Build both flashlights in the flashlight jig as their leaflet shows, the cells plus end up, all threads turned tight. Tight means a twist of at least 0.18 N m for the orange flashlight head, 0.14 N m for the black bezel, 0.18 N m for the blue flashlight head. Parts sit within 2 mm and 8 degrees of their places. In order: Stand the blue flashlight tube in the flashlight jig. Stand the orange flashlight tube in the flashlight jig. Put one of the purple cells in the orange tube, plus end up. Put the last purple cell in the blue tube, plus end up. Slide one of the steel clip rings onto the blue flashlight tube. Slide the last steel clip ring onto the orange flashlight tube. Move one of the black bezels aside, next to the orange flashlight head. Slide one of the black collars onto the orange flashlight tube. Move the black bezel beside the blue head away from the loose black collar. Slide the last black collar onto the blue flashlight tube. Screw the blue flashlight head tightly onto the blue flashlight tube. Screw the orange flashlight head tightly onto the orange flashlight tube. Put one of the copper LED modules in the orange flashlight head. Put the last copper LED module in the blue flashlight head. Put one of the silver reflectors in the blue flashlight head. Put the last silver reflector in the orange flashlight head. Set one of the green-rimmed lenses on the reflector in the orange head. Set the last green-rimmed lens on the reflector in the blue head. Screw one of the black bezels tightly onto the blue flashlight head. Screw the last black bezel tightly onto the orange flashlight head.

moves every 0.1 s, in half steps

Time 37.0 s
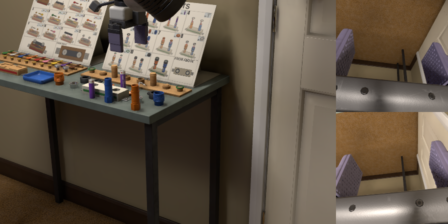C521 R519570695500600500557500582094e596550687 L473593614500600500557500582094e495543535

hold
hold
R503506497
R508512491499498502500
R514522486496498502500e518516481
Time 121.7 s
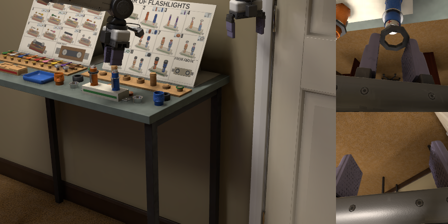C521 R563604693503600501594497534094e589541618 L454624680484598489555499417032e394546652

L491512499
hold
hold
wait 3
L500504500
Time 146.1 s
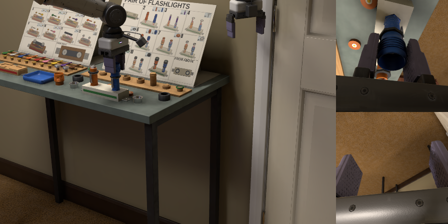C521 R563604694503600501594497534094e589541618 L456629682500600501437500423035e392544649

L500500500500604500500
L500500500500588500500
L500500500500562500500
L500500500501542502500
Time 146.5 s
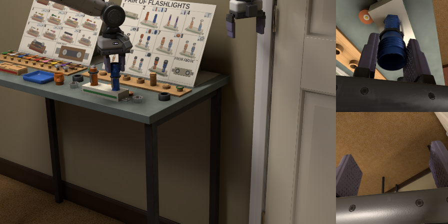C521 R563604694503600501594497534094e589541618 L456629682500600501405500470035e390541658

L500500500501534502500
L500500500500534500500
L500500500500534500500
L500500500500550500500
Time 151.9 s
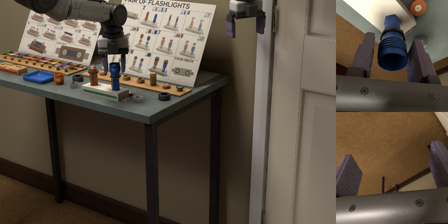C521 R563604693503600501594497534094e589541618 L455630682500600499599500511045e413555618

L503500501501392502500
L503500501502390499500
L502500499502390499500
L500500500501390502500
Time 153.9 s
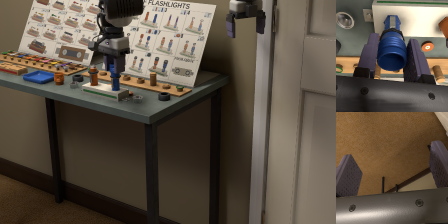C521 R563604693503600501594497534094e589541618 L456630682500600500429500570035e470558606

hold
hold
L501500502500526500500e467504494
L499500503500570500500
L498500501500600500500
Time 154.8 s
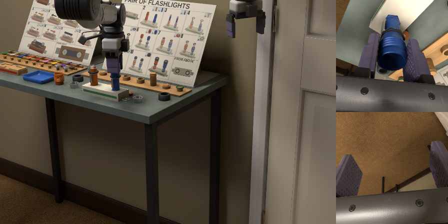C521 R563604693503600501594497534094e589541618 L456630682500600500526500597034e439559606

L501500502500610500500e400490536
L501502502500612500500
L500502500499612498500
L500502500500610500500
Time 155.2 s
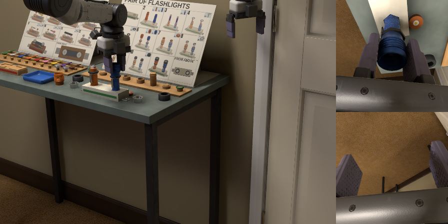C521 R563604693503600501594497534094e589541618 L456630682500600500589500546034e419557614

L500502500500610500500
L501502502498610501500
L501502502498610501500
L500502500500608500500
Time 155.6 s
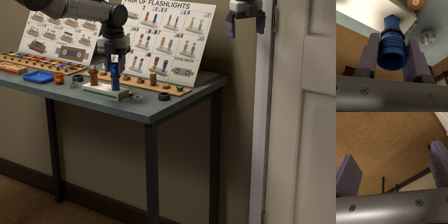C521 R563604693503600501594497534094e589541618 L456630682500600499594500465034e407553625

L500502500500608500500
L500502500500610500500
L500502500500610500500
L500502500500610500500
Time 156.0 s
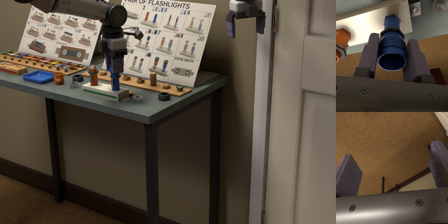C521 R563604694503600501594497534094e589541618 L456630682500600500538500408034e398549635

L501502502501610502500e472480559
L501502502501610502500
L499502503500610500500
L498502501500608500500
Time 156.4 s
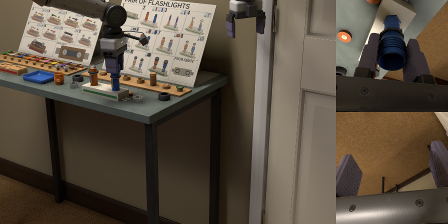C521 R563604693503600501594497534094e589541618 L456630682500600500458500409034e392545648

L500502500501608502500
L501502502501610502500
L501502502500610500500
L500502500500596500500
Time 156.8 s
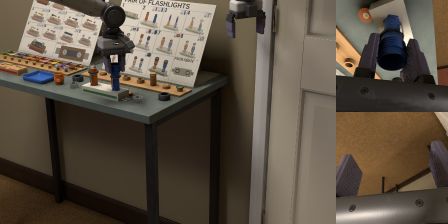C521 R563604693503600501594497534094e589541618 L456630682500600500405500469034e390540659

L500502500501570502500
L500502500501552502500
L498502501500548500500
L498502501500546500500
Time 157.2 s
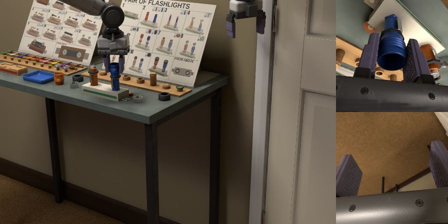C521 R563604694503600501594497534094e589541618 L456630682501600501401500514034e389538666

L500502500501546502500
L500502500501540502500
L501502502499528503500
L500502500498520501500
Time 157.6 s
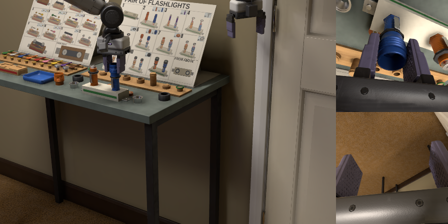C521 R563604694503600501594497534094e589541618 L456630682500600500409500541034e390536671

L500502500500516500500
L500502500500516500500
L500502500501516502500
L500502500501516502500
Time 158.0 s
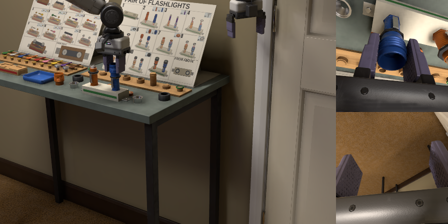C521 R563604694503600501594497534094e589541618 L456630682500600500414500551034e390535674

L500500500500498500500
hold
hold
hold
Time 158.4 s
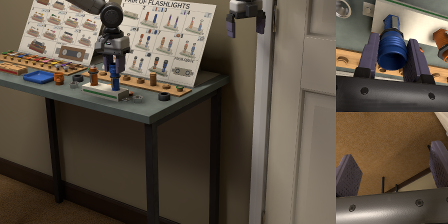C521 R563604694503600501594497534094e589541618 L456630682500600500414500551034e390535673

L500500500
L500500500500504500500
L500500500500524500500
L500500500500548500500
L500500500500562500500
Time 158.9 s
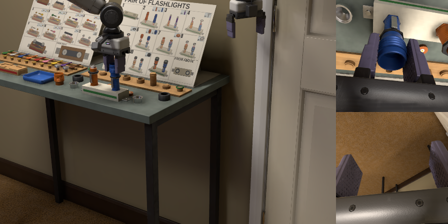C521 R563604694503600501594497534094e589541618 L456630682500600500424500564034e391534676

L500500500500562500500
L501500502500548500500
L501500502498532501500
L500500500500522500500
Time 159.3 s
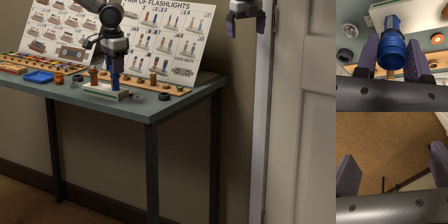C521 R563604693503600501594497534094e589541618 L456630682500600500451500587035e393531684

L500500500500520500500
L498500501500522500500
L500500500500520500500
L500500500500512500500
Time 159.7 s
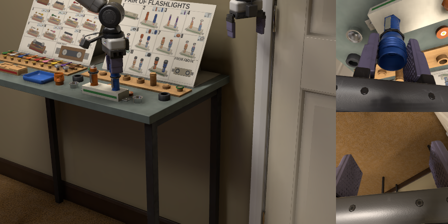C521 R563604693503600501594497534094e589541618 L456630682500600500464500593034e394530687

hold
hold
L500500500500502500518
hold
hold
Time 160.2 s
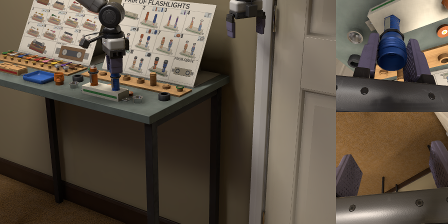C521 R563604693503600501594497534094e589541618 L456630682500600500466500594039e394530687

hold
hold
hold
L500492500
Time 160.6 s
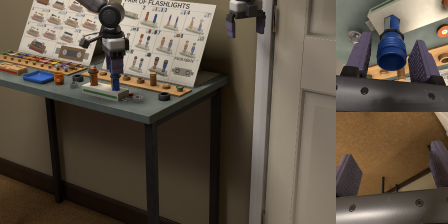C521 R563604693503600501594497534094e589541618 L456630682500600500466500594052e394530687

L500476500
L497460503500498500500
L492448507500496500500
L478456517500484500500
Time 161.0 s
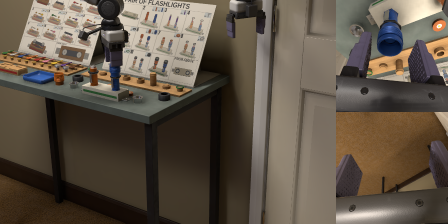C521 R563604693503600501594497534094e589541618 L455622683500600500465500594052e390525688

L455478531500464500500
R500500500 L438500544500444500500
L426512552498426501500
L423518556498416501500
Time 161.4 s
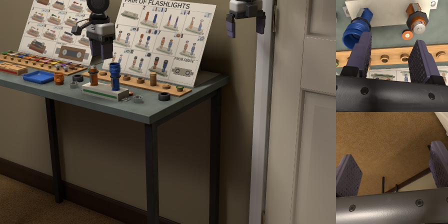C521 R563604694503600501594497534094e589541618 L443620692500600499431501573052e382520682

L421520554500414500500
L423522554501414502500
L424524553501414502500
L425526555502414499500
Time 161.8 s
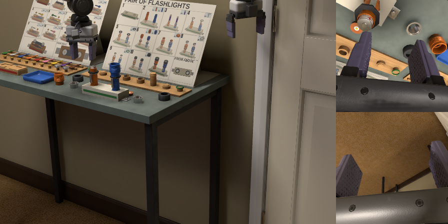C521 R563604694503600501594497534094e589541618 L426625704500600499401500516052e378519674

L423530554501414502500
L426532552501414502500
L432534551500416500500
L438534543501416502500
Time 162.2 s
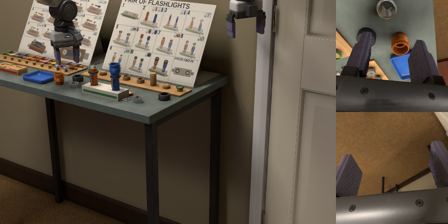C521 R563604694503600501594497534094e589541618 L410632715500600499412500452052e379523673

L449532537501418502500
L468526525501432502500
L481520512503454501500
L493514504502476499500
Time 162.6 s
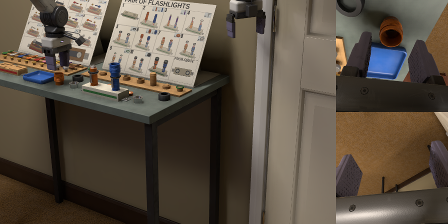C521 R563604694503600501594497534094e589541618 L402638721500600500446500416052e383528672

L499506503500490500500
hold
hold
hold
hold
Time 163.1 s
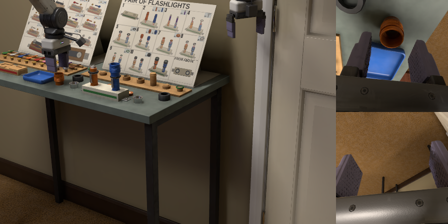C521 R563604694503600501594497534094e589541618 L401639721500600500450500413052e384529673

L499514498500502500500
L499528498
L502536499
L503534501
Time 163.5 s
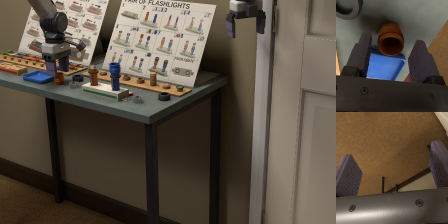C521 R563604693503600501594497534094e589541618 L401644721500600499449500414052e387532674

L502530499
L500524500
L498514501
hold
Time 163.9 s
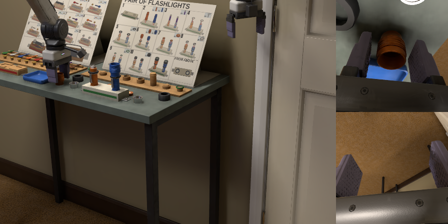C521 R563604694503600501594497534094e589541618 L401649721500600499449500414052e391536675

hold
hold
L500500500500502500460
L500500500500502500460
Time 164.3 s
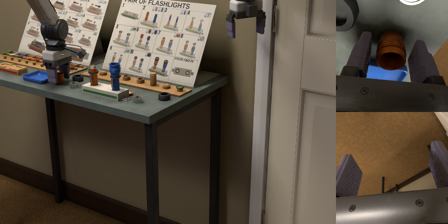C521 R563604694503600501594497534094e589541618 L401649721500600499449500414052e391536675

L500500500500500500460
hold
L500500500500500500460
L500500500500500500460
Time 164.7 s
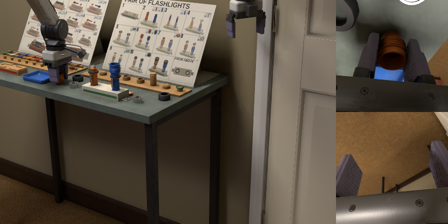C521 R563604694503600501594497534094e589541618 L401649721500600500449500414035e391536675

L500500500500500500465
hold
L502492499
L502480499500498500500
L508466493501488502500
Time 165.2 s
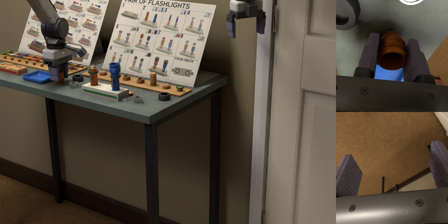C521 R563604694503600501594497534094e589541618 L402647721500600500449500414034e390534674

L524456484498472501500
L540450473494452502500
L551448467493434504500
L558450463492424507500
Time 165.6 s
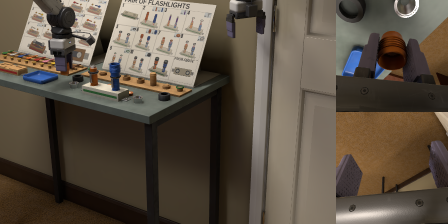C521 R563604694503600501594497534094e589541618 L409636716498600497481496402034e383530668

L559454461492420507500e488496474
L562456457492420509500
L562458457493420511500
L562462457493420511500
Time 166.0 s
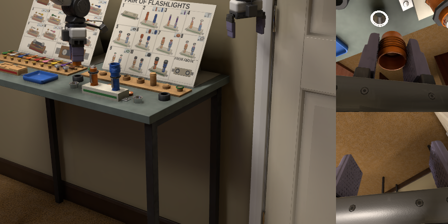C521 R563604694503600501594497534094e589541618 L422626707496599490540492409034e382531663

L561466460493420513500
L556476464494422514500
L547488469496426514500
L533498477497438511500
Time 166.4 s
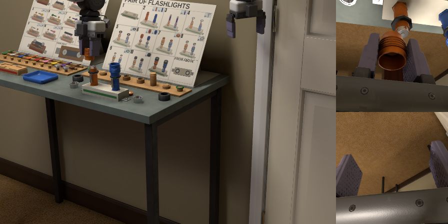C521 R563604694503600501594497534094e589541618 L434621699494598483584496446034e385536658

L517506486497456509500
L507508496498476507500
L504504499499490503500
L500500500
